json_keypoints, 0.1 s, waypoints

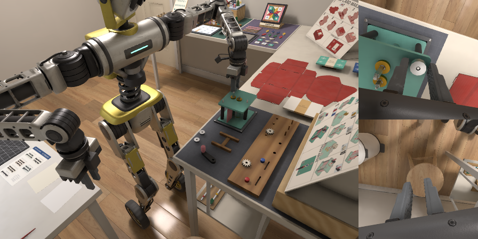R 301 -358 194, 0 0 -100, -50 87 0, 20. L 280 365 125, 0 0 -100, -19 98 0, 31. Base. Camera 763 -420 715, -57 50 -65, 71 70 -8
{"right": {"points": [300.9, -358.2, 314.2, 310.9, -375.2, 194.2, 291.0, -340.6, 194.2]}, "left": {"points": [279.5, 364.7, 245.3, 275.0, 390.0, 125.3, 284.7, 339.4, 125.4]}, "base": [0.0, 0.0, 0.000]}

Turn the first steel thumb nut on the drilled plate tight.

{"right": {"points": [300.9, -357.7, 314.6, 310.8, -374.3, 194.5, 291.0, -339.7, 194.7]}, "left": {"points": [279.3, 364.4, 245.2, 256.6, 376.6, 125.1, 302.6, 352.5, 125.2]}, "base": [0.0, -0.1, 0.000]}
